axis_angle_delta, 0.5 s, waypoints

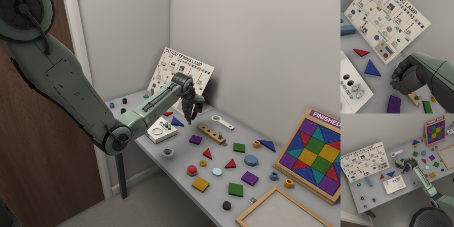R 694 4 92, 0 0 -100, 100 9 0, 3, tips 19 44 148, 31 67 150, 7 66 149, -13 52 67. Base. Camera -83 -489 704, 66 52 -54, 63 -78 2

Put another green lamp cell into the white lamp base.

position: -5.9 9.7 0.1; rotation: 0.03 0.02 1.00 11.5; gripper: 0.0; thumb: 0.1 0.9 -0.3; index: -0.1 -0.6 -0.2; middle: 0.0 -0.4 -0.2; ring: 0.0 0.0 0.0
base: 0.0 0.0 0.0
